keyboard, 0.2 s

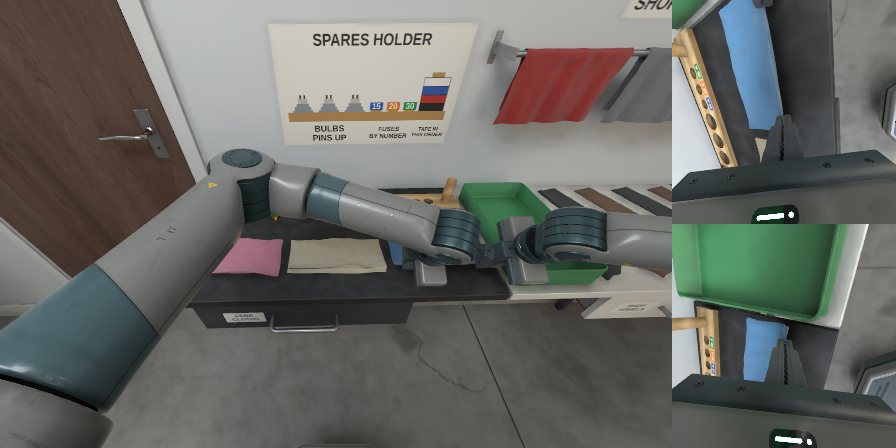R 364 503 410, 0 87 49, 0 49 -87, 2. L 178 505 407, 0 87 49, 1 49 -87, 2. Base. Head 0 42. Camera 1329, 0 67 74, 100 0 0

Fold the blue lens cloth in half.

R> f1 i1 z16 L> z16
